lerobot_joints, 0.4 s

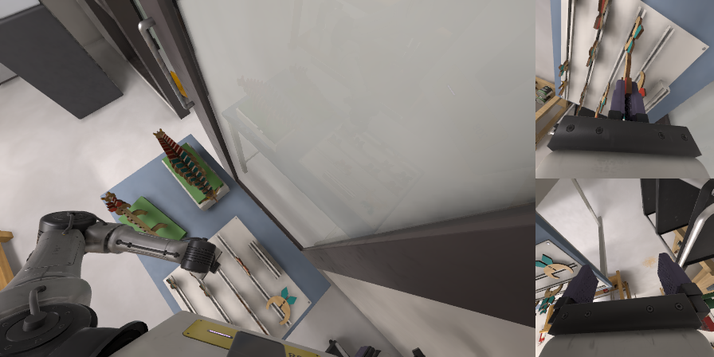R joints -66 21 19 133 -148 87 -140, -23 -370 184, -30 7 -95, -62 -77 14, 94. L joints 24 52 -89 138 33 -92 -21, 144 203 206, -14 9 -99, 94 -31 -16, 6. Torso joints 682. Camera 215 13 920, 36 9 -93, 24 -97 0
{"right_j1.pos": -66.4, "right_j2.pos": 20.5, "right_j3.pos": 18.6, "right_j4.pos": 132.8, "right_j5.pos": -148.4, "right_j6.pos": 87.2, "right_j7.pos": -139.5, "right_grip.pos": 100, "left_j1.pos": 24.0, "left_j2.pos": 52.2, "left_j3.pos": -89.1, "left_j4.pos": 138.5, "left_j5.pos": 32.7, "left_j6.pos": -92.2, "left_j7.pos": -20.7, "left_grip.pos": 6, "t1.pos": 682.5}

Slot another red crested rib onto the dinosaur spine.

{"right_j1.pos": -66.4, "right_j2.pos": 20.5, "right_j3.pos": 18.6, "right_j4.pos": 132.9, "right_j5.pos": -148.5, "right_j6.pos": 87.3, "right_j7.pos": -139.5, "right_grip.pos": 100, "left_j1.pos": 23.9, "left_j2.pos": 66.3, "left_j3.pos": -81.4, "left_j4.pos": 139.2, "left_j5.pos": 38.3, "left_j6.pos": -82.5, "left_j7.pos": -13.6, "left_grip.pos": 0, "t1.pos": 682.5}
